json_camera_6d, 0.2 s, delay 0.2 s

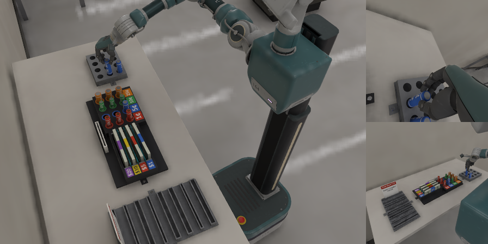R -324 -262 1559, -2 61 79, -95 -27 18, 14, tips 15 33 124, 24 62 125, 7 62 125, -10 40 60, -21 40 55. Base. Camera 1179, 1 -61 -79
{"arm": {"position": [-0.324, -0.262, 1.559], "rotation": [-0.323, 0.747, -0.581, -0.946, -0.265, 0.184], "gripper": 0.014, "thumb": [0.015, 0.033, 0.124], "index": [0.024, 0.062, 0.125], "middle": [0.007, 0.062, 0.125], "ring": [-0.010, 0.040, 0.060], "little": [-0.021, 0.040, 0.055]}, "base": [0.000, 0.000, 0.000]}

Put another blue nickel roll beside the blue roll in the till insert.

{"arm": {"position": [-0.306, -0.235, 1.473], "rotation": [-0.322, 0.747, -0.582, -0.947, -0.265, 0.184], "gripper": 0.000, "thumb": [0.016, 0.048, 0.120], "index": [0.023, 0.055, 0.123], "middle": [0.006, 0.055, 0.122], "ring": [-0.010, 0.041, 0.056], "little": [-0.021, 0.041, 0.052]}, "base": [0.000, 0.000, 0.000]}
